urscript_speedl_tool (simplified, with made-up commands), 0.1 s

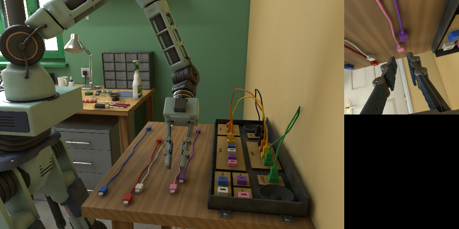R 6 324 662, -12 64 -76, 99 0 -16, 24. Base. Camera 384, 0 29 96, 100 1 0

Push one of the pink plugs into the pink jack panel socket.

speedl(in_tool([0.005, 0.000, 0.016, 0.00, 0.00, 0.00]), a=5)
rq_move(211)
set_base([0.000, 0.000, 0.00])
